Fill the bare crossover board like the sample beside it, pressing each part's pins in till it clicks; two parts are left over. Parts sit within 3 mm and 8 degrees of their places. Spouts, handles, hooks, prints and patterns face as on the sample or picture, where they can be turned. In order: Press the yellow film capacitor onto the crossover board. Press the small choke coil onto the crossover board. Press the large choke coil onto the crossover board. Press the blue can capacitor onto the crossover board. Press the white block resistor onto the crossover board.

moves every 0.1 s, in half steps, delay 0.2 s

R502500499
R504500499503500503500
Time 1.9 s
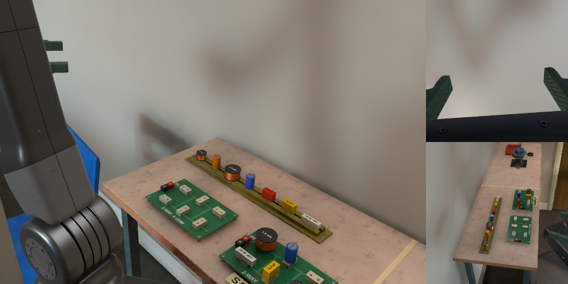C528 R425561453592507539461490592110e428505382

R510502499507502505500
R520506496512504511500
R527508495520506517500
R534510494525508520500
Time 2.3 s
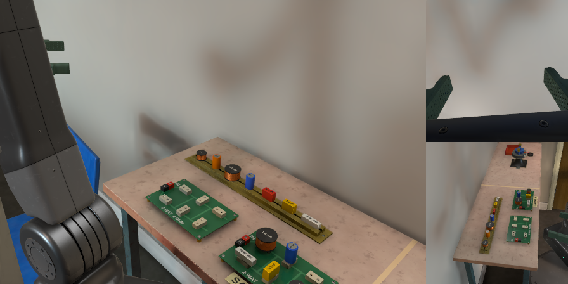C528 R427562452592509538463484592110e430505382

R536512493528508523500
R537512491528510523500
R537514491528512523500
R536514493528512523500
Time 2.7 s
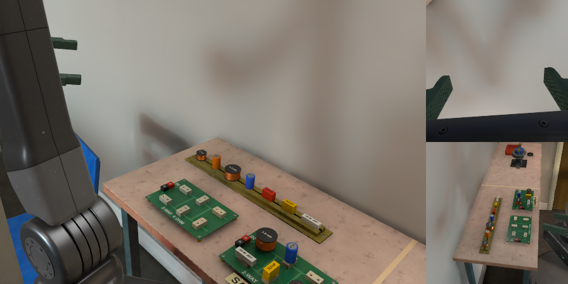C528 R434564451592517535474460588110e435504379

R536514493528512523500
R539512493530512522500
R537512494528514521500
R536514493527514522500
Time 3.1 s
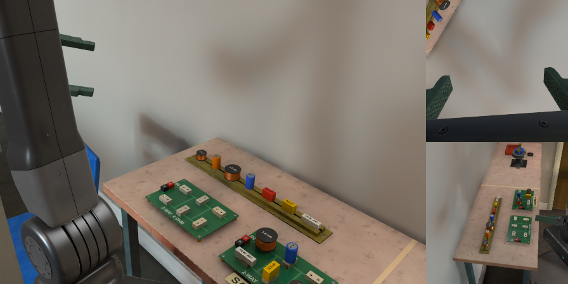C528 R442567449591526531491438578110e440503376

R536514493527516522460
R536512493528516521460
R536512493527516519460
R536514493527518519500
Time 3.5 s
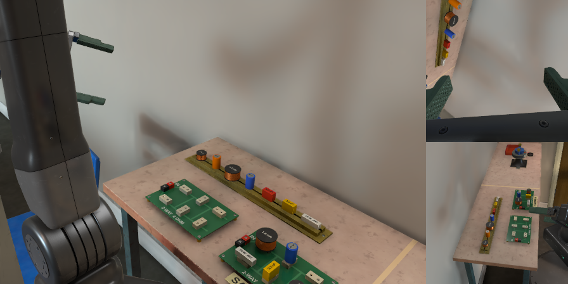C528 R450570448590535527511423563110e445503372

R536514493527518519460
R536514493527520519460
R536512493527520519471
R536512493526520517500
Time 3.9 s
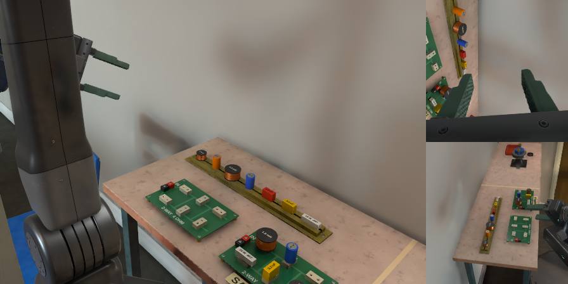C528 R457573447588542523528416546046e448503369

R536514493526520517500
R536514493526522517500
R536514493526524515500
R536514493526524515500
